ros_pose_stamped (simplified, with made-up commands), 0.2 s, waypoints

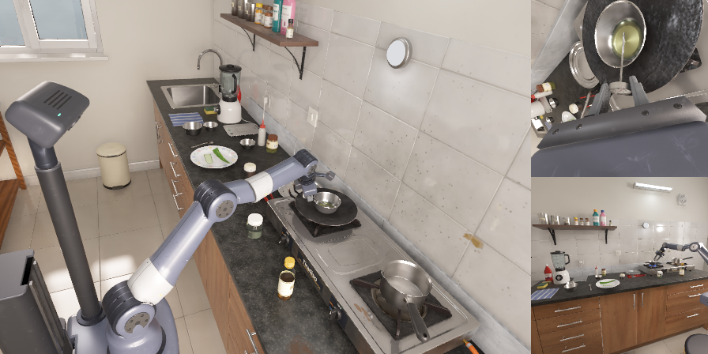R 732 240 211, 40 34 -85, -14 -90 -42, 37. Base. Camera 115 -659 931, 37 77 -53, 92 -39 8
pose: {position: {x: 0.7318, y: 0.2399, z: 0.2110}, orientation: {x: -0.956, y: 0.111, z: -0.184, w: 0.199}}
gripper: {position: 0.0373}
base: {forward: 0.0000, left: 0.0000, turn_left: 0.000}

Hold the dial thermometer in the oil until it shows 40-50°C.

pose: {position: {x: 0.7318, y: 0.2399, z: 0.2110}, orientation: {x: -0.956, y: 0.111, z: -0.183, w: 0.199}}
gripper: {position: 0.0276}
